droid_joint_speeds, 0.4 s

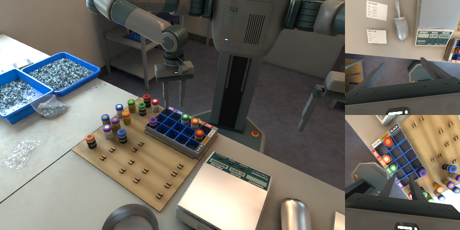R joints 105 40 -107 121 -84 78 46, 511 -174 122, 1 0 -100, 54 -84 0, 46. L joints 106 49 -93 98 -78 97 -130, 608 310 237, 0 0 -100, 0 -100 0, 128. Torso joints 598. Base. Camera 1166 76 689, -69 -27 -67, -36 93 0

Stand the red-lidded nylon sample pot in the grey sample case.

[0.00, 0.55, -0.10, 0.31, -0.15, 0.04, -0.26, 0.64, 0.00, 0.00, 0.00, -0.01, 0.00, 0.00, -0.01, 0.00, -0.004, 0.000, 0.000, 0.000]
